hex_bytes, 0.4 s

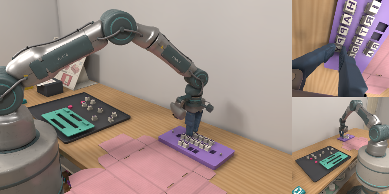R 201 576 1000, -1 100 -1, -71 -2 -70, 16. Base. Camera 1371, 1 38 92, 100 -2 0

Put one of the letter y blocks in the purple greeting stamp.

800800800800800800A84800800800
